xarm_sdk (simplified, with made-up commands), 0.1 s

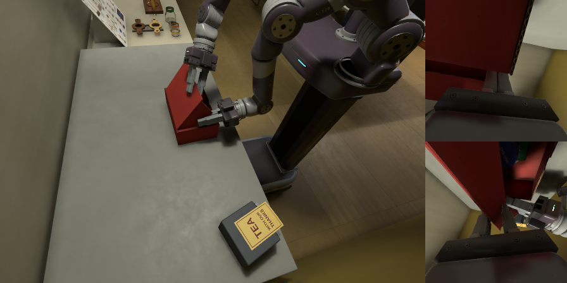R 495 32 180, 33 57 -75, -91 0 -41, 27. L 489 105 107, 98 1 -18, -1 100 -1, 6. Base. Camera 615 531 615, -23 -53 -81, -96 27 9
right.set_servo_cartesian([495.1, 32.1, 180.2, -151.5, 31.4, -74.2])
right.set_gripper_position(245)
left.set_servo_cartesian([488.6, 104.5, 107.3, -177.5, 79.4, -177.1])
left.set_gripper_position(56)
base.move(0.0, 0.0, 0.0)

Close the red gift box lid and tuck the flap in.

right.set_servo_cartesian([496.2, 32.1, 179.5, -151.7, 31.4, -74.3])
right.set_gripper_position(236)
left.set_servo_cartesian([488.7, 105.1, 106.6, -177.4, 79.1, -176.9])
left.set_gripper_position(183)
